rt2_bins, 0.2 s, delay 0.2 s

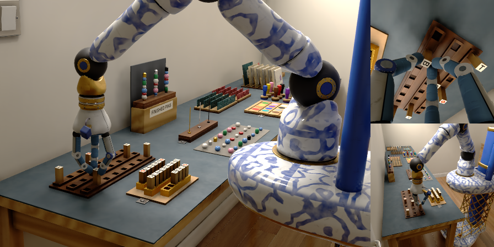R 516 227 54, 0 1 -100, 100 -1 0, 11, tips 0 -25 147, 7 3 146, -7 4 146. Base. Camera -155 1070 482, 43 -86 -28, -89 -46 4

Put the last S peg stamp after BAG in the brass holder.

0 128 128 133 128 128 128 255 128 128 128 128 128 128 128 128 128 128 128 128
